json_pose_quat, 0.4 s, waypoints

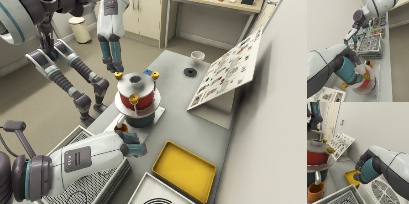R 857 -357 181, 15 46 -87, 69 58 43, 15, tips 21 40 153, 30 76 154, 6 75 154. L 686 -167 273, 0 0 -100, -58 81 0, 38, tips 22 -29 153, 34 -87 155, 9 -87 154. Base. Camera 978 -442 540, -31 55 -77, 86 50 1
{"right": {"position": [0.857, -0.357, 0.181], "rotation": [0.022, -0.382, -0.890, -0.249], "gripper": 0.015, "thumb": [0.021, 0.040, 0.153], "index": [0.030, 0.076, 0.154], "middle": [0.006, 0.075, 0.154]}, "left": {"position": [0.686, -0.167, 0.273], "rotation": [0.001, -0.305, 0.952, -0.001], "gripper": 0.038, "thumb": [0.022, -0.029, 0.153], "index": [0.034, -0.087, 0.155], "middle": [0.009, -0.087, 0.154]}, "base": [0.000, 0.000, 0.000]}

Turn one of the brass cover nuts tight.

{"right": {"position": [0.857, -0.357, 0.180], "thumb": [0.022, 0.040, 0.153], "middle": [0.006, 0.076, 0.154]}, "left": {"position": [0.714, -0.183, 0.291], "rotation": [0.004, -0.505, 0.863, -0.002], "thumb": [0.022, -0.028, 0.153]}}
